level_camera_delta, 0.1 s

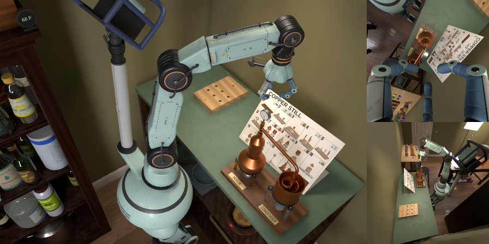R 312 763 795, 4 100 2, 81 -4 59, 42, tips 0 -29 132, 25 14 133, -25 15 133. Base. Camera 2157, 0 75 66, 100 0 0

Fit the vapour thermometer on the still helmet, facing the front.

done
